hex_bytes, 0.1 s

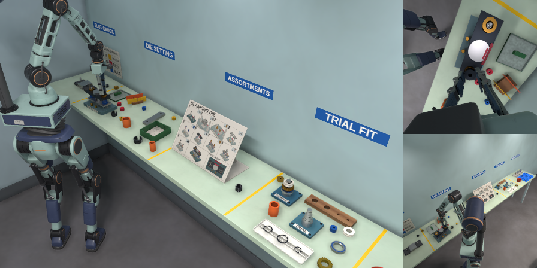R -610 945 2006, 0 100 0, 10 0 100, 32. Base. Camera 1089, 0 53 85, 100 0 0

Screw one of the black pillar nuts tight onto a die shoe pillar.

7F780A8018007FEA89FEE800800800
